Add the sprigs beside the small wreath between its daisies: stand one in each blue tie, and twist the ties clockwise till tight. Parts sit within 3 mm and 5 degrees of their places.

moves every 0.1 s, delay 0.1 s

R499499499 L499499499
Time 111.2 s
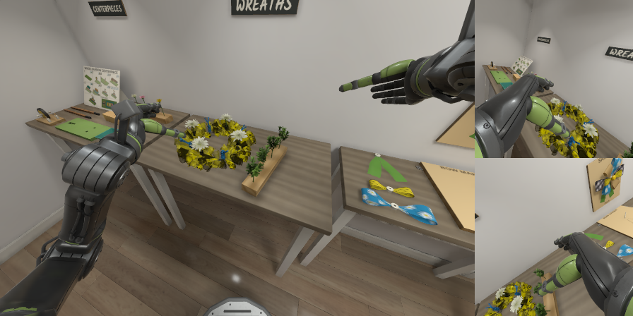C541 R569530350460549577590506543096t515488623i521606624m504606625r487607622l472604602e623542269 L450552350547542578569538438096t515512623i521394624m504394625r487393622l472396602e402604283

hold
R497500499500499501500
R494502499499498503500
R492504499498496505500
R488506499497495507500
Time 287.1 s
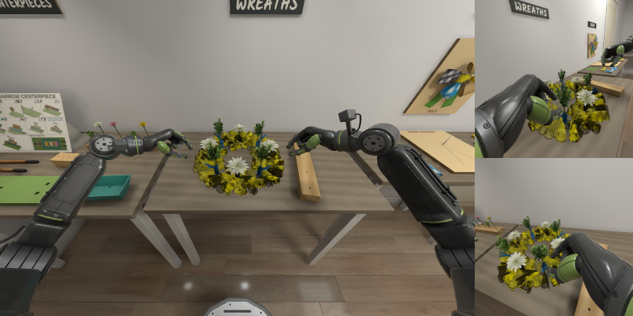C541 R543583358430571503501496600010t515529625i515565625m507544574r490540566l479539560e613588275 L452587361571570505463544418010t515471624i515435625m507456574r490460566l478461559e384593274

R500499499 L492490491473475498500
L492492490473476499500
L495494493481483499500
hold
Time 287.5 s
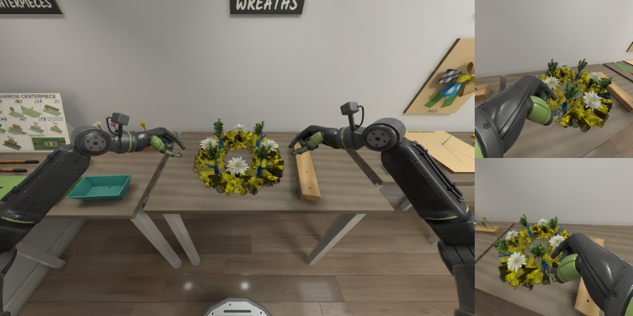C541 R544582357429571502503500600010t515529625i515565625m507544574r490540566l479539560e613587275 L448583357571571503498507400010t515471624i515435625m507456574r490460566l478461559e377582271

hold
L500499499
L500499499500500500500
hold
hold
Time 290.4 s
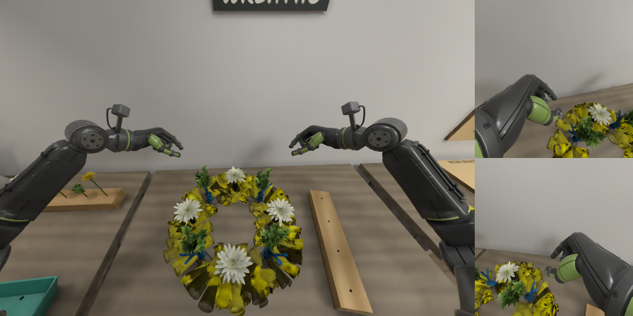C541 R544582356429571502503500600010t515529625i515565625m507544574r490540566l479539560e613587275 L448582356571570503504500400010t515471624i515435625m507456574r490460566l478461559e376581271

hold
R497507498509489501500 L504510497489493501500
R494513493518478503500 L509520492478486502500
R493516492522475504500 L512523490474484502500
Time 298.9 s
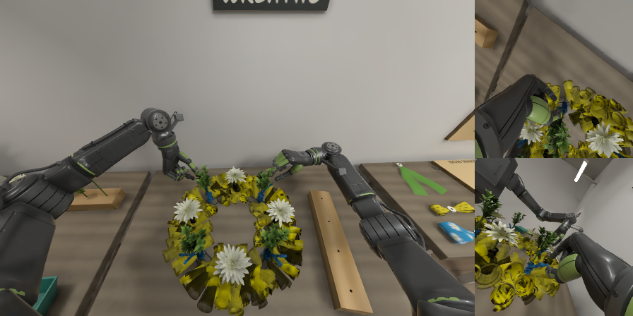C541 R531607348430567476433426491010t515529625i515565626m506543574r490540566l478539559e587597292 L458606349571567479566426490009t515471624i515436625m507457574r490460566l479461559e394569297

R485514492500501500500 L516515496501503501500
R486515492t500506500i500494500 L515515494501502501500
R492510493t500505500i501494500 L509510493501501500500t500496500i500503500
R495505494t500505500i501494500 L505506494502501499500t500496500i500503500
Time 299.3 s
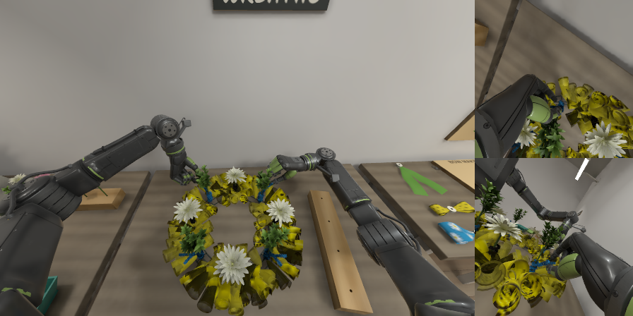C541 R526613346429567477433426491001t515535625i516560626m506543574r490540566l478539559e586601290 L464611348570567477567426487003t515466624i515439625m507457574r490460566l479461559e396571298

R497503495t500505500i501494500 L502503496t500496500i501503500
R498501497t500505500i500494500 L501501498t500496500i501504500
R499499499497502499500t501503499i500496499 L500499499503503499500t500496500
R500499499484514495500t501504498i500496498m500500498r500500498l501500498 L500499499515515495500t500496500i500503500
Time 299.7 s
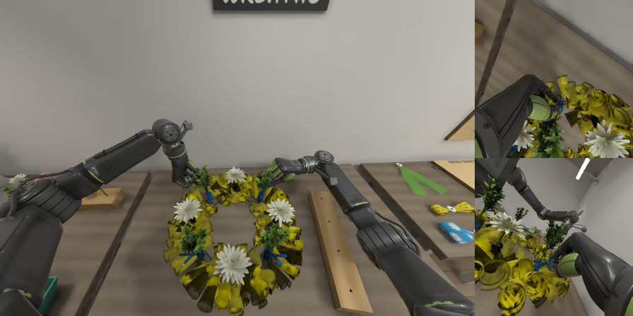C541 R525614345430567477433426492000t514539625i516554626m506543574r490540566l478539559e586603289 L465613347571567478566426485000t515462624i516443625m507457574r490460566l479461559e396573297

R500500499471528491500t501506498i501497499m501500497r500500497e530507469 L500499499529527491500t500498500i499500500
R501500498465534489500t500508498i500496499l501500497 L500499499535533489500t500496498i500504498m500499499r500500499l500499499
R501500498464535488500t501509498i501496499m500500497r500500497 L500499499535534489500i500503499m500500497r500500497l500499498
R500500499466533489500t502509498r500501498l500501498e536482478 L500500500533532489500t500495498i501506498l500500497
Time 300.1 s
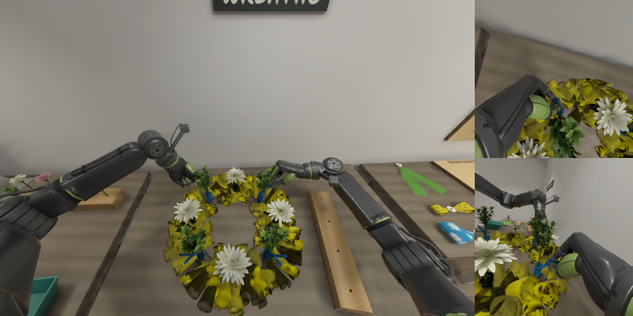C541 R525615345430567476431446549000t513540624i517551625m507543571r490540563l479539557e597605279 L465613347570567477539437433000t515459624i516444625m507457573r490460565l479461559e387576289

R499499500469530491500t503509498i501494498m500500497r500501498e538463490 L499499501531530489500m500500497r500500497l500500497
R499499499471528492500i501493498r500501498l500501498e534453499 L499499501529527490500t500494499i501506499m500500497r500500497
R500499499474526492500t503509497i501492497m500500497r500501498 L500500501527524491500t500493498i501506498m500500497r500500497l501499498
R500499498475524492500t503509497r500501498l500501498 L500500500525523492500m500500497r500500497l501499498
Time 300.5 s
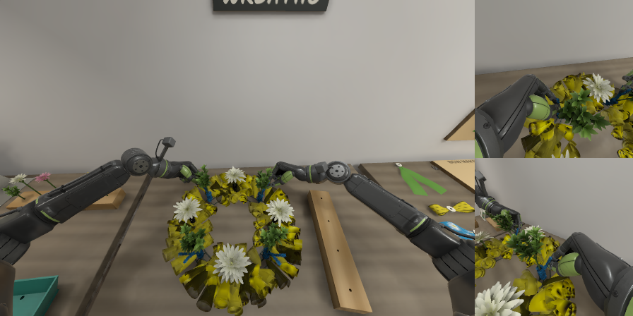C541 R525615345430567476458488590000t513542625i517551626m506543568r490541560l479540554e612590273 L465613348570567477494473404000t515460624i516445625m507456570r490460561l479461555e380580277

R500499498475523492500t503510497m500501498r500501498 L501500499524523492500i501505498m500500497r500499498l500499498
R500499499474524492500m500501498 L501500500525524492500m500500497r499499498l500499498e510528493
R500500499474526492500i502491497r500501498l500500499 L501500500525524491500
R499500499472527491500 L501500499527526491500m500499498r499499499
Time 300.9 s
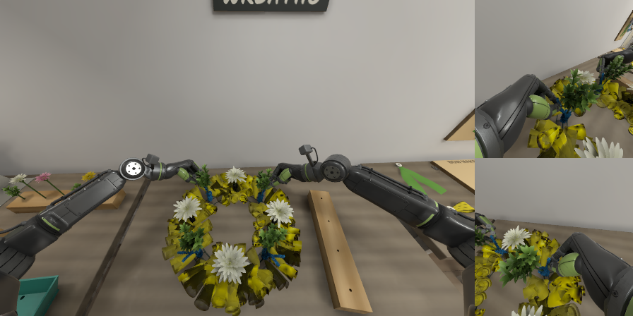C541 R525615345430567476493527596000t512541625i517550625m506544565r490542558l478541553e615581277 L465613348570568477460512409000t516459624i516446625m507456566r490459559l479459553e380588273

R499500499470528491500t503511497i501492497 L502500499529528490500
R499499499468530490500 L502500499531531489500r500499499
R499499499465532489500e475488533 L502499498533533489500r500499499
R499500498463534489500 L503498498535535488500t498495498
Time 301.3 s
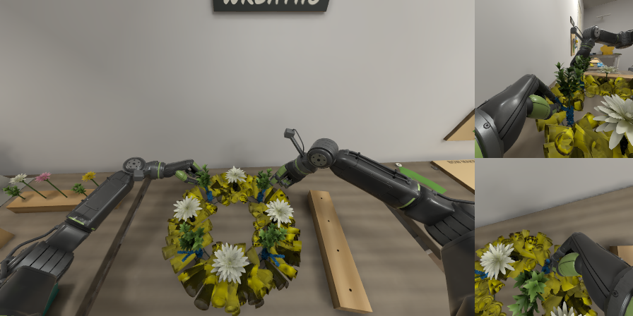C541 R525615345429567477538563568000t511541625i517549625m506544565r490543557l478541552e609577287 L464613348570568478433553448000t516458624i517447624m507455565r490458558l478459553e391600276

R499499497462535488500e468486532 L503498498536536488500t499495498
R499499497469528490500t504512497 L503497497529529490500
R498499498484514495500 L503497497515516495500
Rt505512497
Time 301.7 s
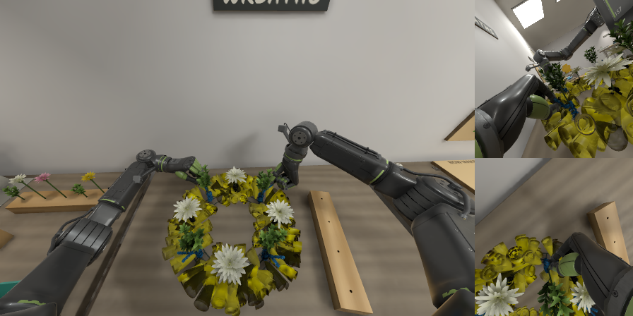C541 R526615344430568477567573510000t511541625i517547624m506544565r490543557l478541552e597572298 L465613347571567478433574508000t517458624i517448624m507455565r490458558l479459552e406600289

hold
L502498497500501500500
R498499498
Rt503506499i501497499 Lt500497499i500502499
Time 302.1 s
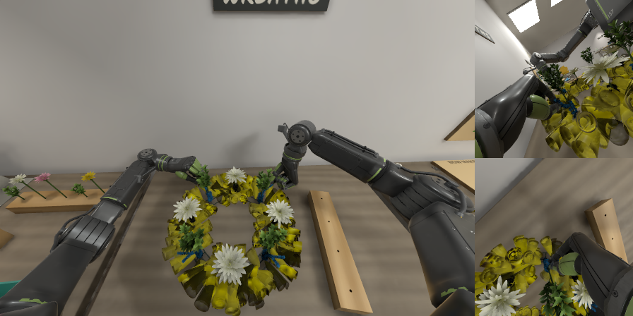C541 R526615345430568477568573509000t511542625i517547624m506544565r490543557l478541552e596571299 L465613347571567478433574511000t516458624i517448624m507455565r490458558l479459552e407599291

R499498499t500501500i500499500 L501497498t500499500i500501500
R501495501t500498500i499502501 L500495500t500502500i500498500
R504491504t500496500i499504501 L497490503t500504500i500495500
R509487506t502491499i499510501m500500502r500499502l500500501 L492486506t499511500i499490500m500500502r500501502l500501501
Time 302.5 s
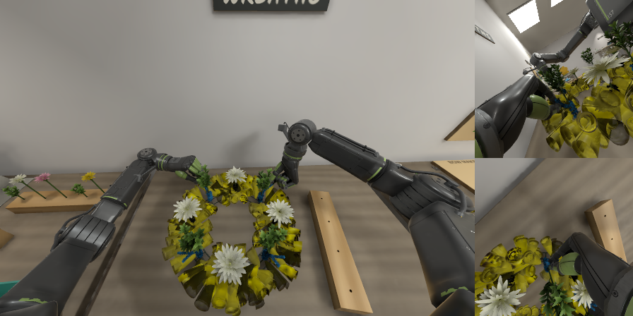C541 R526614345430567477567573509000t509540625i517549625m506544565r490543557l478541552e596571300 L464612348571567478433574511000t517459624i517447624m507455565r490458558l479459552e407599291

R515483506t504488499i498520501m500499505r500500503l501498503 L486483506t499512500i499490501m500502504r500502503l501502503
R515485504507494503500t504491499i498517501m500499507r500500504 L486484504493494502500t499508500i499493501m500502505r500503504l501502503
R508492501521480507500t503495500i499508500r500499504l501498503 L492492501479480507500m500500503r500501505l500501505
R502498499532469510500m500500504r499500503l501499503 L498498498468469511500i499498501m500500502r500500504l500500504
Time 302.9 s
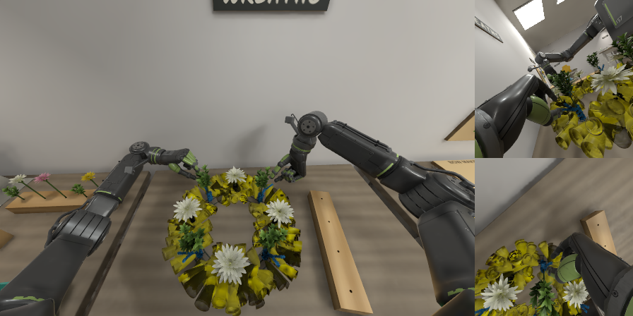C541 R531608348429567477564575520010t513529624i515566626m506543570r490542561l479539555e599569298 L459606351570567477431572499008t515470624i516437625m507457569r490461561l479461555e405595292

R500498498537465512500r499500502l500500502e530510469 L499499498464465512500m499500502r500499503
R500498499537466512500t501500500m500500502r500500502l500500502 L499499499464465511500r500500502e462491468
R500499500536467512500 L500500499464465511500t500501501m500500502r500500502l500500501
R500500501534468511500l500500502 L501499500466467511500m500500502e465461485
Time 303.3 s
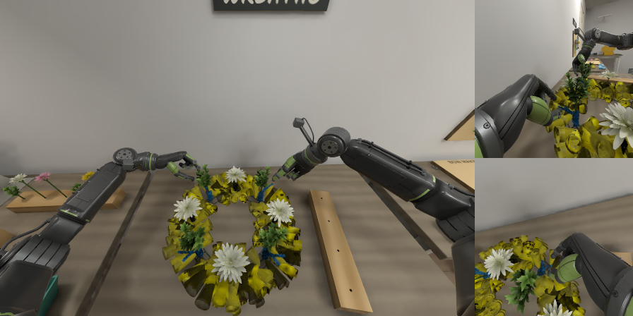C541 R531608348430567476524554580010t515529625i515565626m506543573r490542564l479539558e611572286 L459606351570568477439541432009t515471624i515435626m506457571r490460565l479461559e389596278

R501499501531471510500r500499501 L501499500470470510500m500500502e470449495
R501499501528474510500r500499501 L499499499473472509500m500500502e479450501
R500499500527475509500r500499501 L499500498473473508500m500499502
R500499499527475509500r500499501e492531491 L499500498473474508500
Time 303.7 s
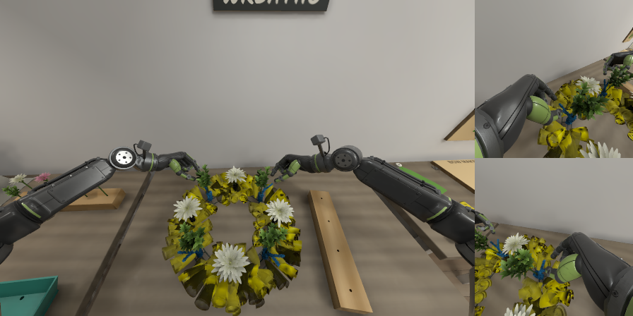C541 R531608349430567476479513597010t515529624i515565626m506543574r490541565l479539559e616578276 L459606351570568478473496404010t515472625i515435626m506457573r490460566l478461559e377577274

R499499499528474509500e481544495 L500499499473474508500
R500501499529473509500 L500499499471472509500
R500500499530472509500 L500499499470471510500
R500499499532470510500 L500498499468470510500
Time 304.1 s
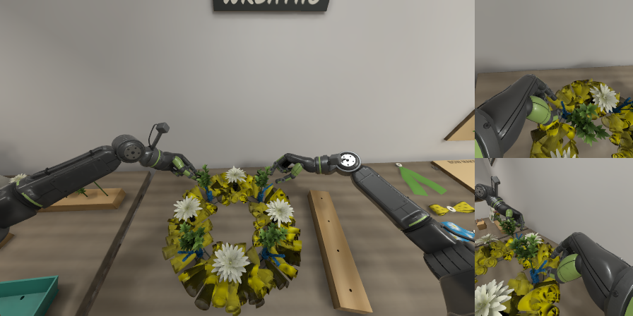C541 R531608349430567476445470578010t515529624i515565626m506543574r490540566l479539559e610593274 L458606351570567477515454412011t515472625i515435626m506457574r490460566l478461559e377568279

R499499499535467511500 L500499499465467511500e523484531
R499499499537466511500 L501499498464466511500
R499499499537466511500 L501498498464466512500
R499498498528473509500 L501498498471473509500e527486525
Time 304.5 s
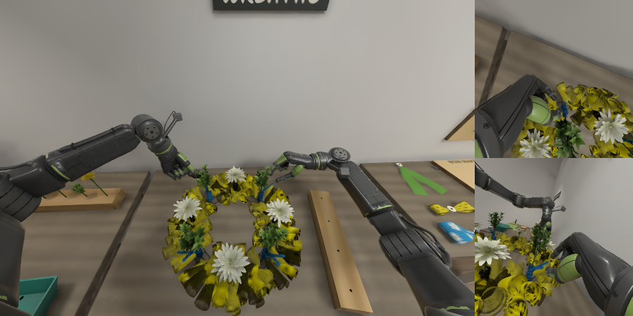C541 R531608349429567477430431518010t515529624i515565626m506543574r490540566l479539559e596600284 L458606350571567478558427463011t515472625i515435626m506457574r490460566l478461559e387562292

R499498498514486504500 L501498498486487504500
L501498497496497501500
L501499497
hold
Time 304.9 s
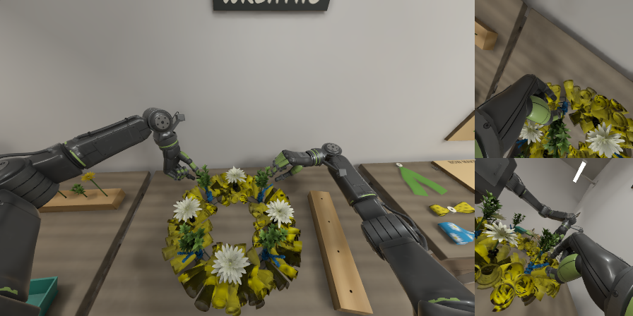C541 R531608348429566476433426492010t515529624i515565626m506543574r490540566l479539559e588598292 L459606350570567478567427489011t515472625i515435626m506457574r490460566l478461559e393558297

hold
hold
L500499499
hold
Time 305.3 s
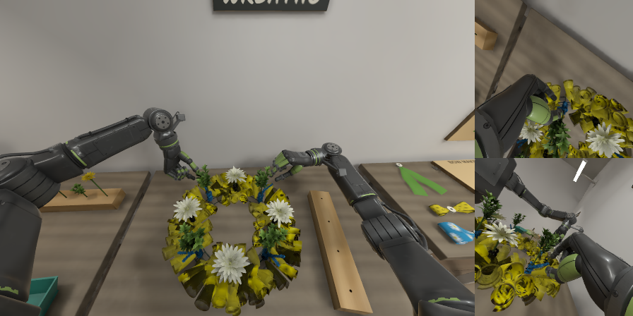C541 R531608348429567476433426492010t515529624i515565626m506543574r490540566l479539559e588597292 L459606350570567477567427489011t515472625i515435626m506457574r490460566l478461559e394558298

R501499498501501500500
R501499498498505499500
R501499499485517495500
R501499499470529491500
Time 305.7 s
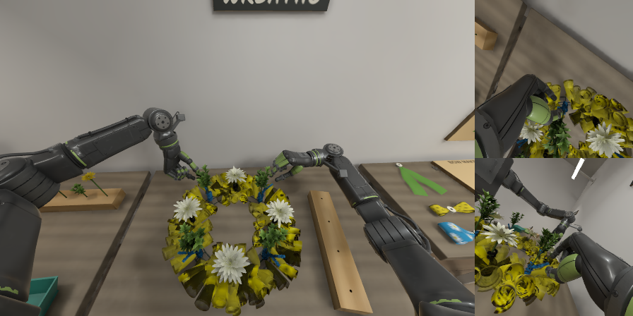C541 R531608348429567478431427499010t515529624i515565626m506543574r490540566l479539559e589598290 L459606350570567477567426489011t515472625i515435626m506457574r490460566l478461559e394559298

R501499499464534490500
R501499499464535490500
R501499499466533490500e536479477
R500499499469530491500
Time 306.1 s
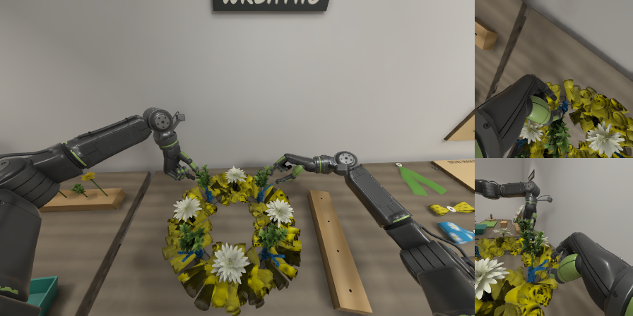C541 R531608348430567478438457565010t515529624i515565626m506543574r490540566l479539559e603600277 L458606350570567477567426489011t515472625i515435626m506457574r490460566l478461559e393559298

R500499499471528492500
R500498498472527493500
R500498498473526493500
R499499499472527492500
